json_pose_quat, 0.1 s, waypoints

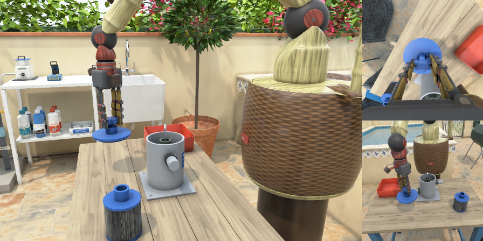R 649 -127 995, -1 1 -100, -69 -72 0, 44. Camera 549 844 1291, -14 -94 -30, -99 15 0
{"arm": {"position": [0.649, -0.127, 0.995], "rotation": [0.002, -0.928, 0.373, 0.006], "gripper": 0.044}}

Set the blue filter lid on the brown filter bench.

{"arm": {"position": [0.662, -0.136, 0.922], "rotation": [0.001, -0.955, 0.297, 0.000], "gripper": 0.034}}
